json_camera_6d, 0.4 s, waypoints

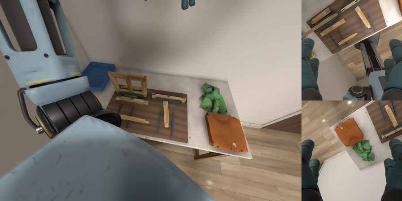R 354 -56 92, 0 56 83, -76 -54 36, 112, tips 19 -66 131, 19 66 131, -19 66 131, -19 -66 131. L 47 -287 279, 0 56 83, 76 54 -37, 112, tips 19 66 131, 19 -66 131, -19 -66 131, -19 66 131. Base. Head 41 56. Camera 661, 0 -56 -83
{"right": {"position": [0.354, -0.056, 0.092], "rotation": [-0.652, 0.630, -0.423, -0.759, -0.541, 0.364], "gripper": 0.112, "thumb": [0.019, -0.066, 0.131], "index": [0.019, 0.066, 0.131], "middle": [-0.019, 0.066, 0.131], "ring": [-0.019, -0.066, 0.131]}, "left": {"position": [0.047, -0.287, 0.279], "rotation": [0.653, -0.628, 0.423, 0.757, 0.541, -0.365], "gripper": 0.112, "thumb": [0.019, 0.066, 0.131], "index": [0.019, -0.066, 0.131], "middle": [-0.019, -0.066, 0.131], "ring": [-0.019, 0.066, 0.131]}, "base": [0.000, 0.000, 0.000], "head": [0.710, 0.979]}

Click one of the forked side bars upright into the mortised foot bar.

{"right": {"position": [0.354, -0.056, 0.092], "rotation": [-0.651, 0.630, -0.422, -0.759, -0.541, 0.363], "gripper": 0.112, "thumb": [0.019, -0.066, 0.131], "index": [0.019, 0.066, 0.131], "middle": [-0.019, 0.066, 0.131], "ring": [-0.019, -0.066, 0.131]}, "left": {"position": [0.026, -0.288, 0.337], "rotation": [0.799, -0.443, 0.407, 0.594, 0.687, -0.419], "gripper": 0.081, "thumb": [0.019, 0.046, 0.131], "index": [0.019, -0.047, 0.132], "middle": [-0.019, -0.047, 0.132], "ring": [-0.019, 0.047, 0.132]}, "base": [0.000, 0.000, 0.000], "head": [0.707, 0.978]}
